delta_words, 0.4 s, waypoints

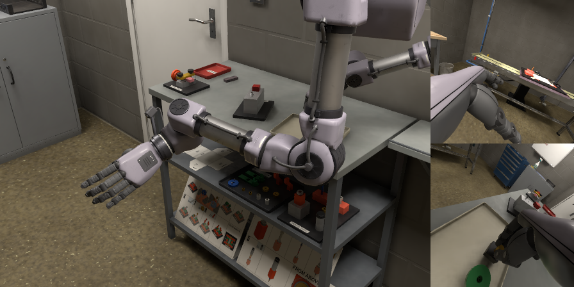R 316 683 1376, 0 100 0, -88 0 47, 7, tips 14 32 124, 21 53 126, 5 56 125, -11 40 59, -27 38 54. L -281 558 856, -85 51 14, 24 12 96, 96, tips 15 12 123, 26 -105 124, 5 -106 125, -16 -106 122, -40 -102 103. Base. Camera 734, -2 49 87, 100 4 0

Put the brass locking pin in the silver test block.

R left 3 up 26 away 2 tipaway 1 close 7t502518494i499491496m500491496r500502496l500501498 L right 0 B500500500
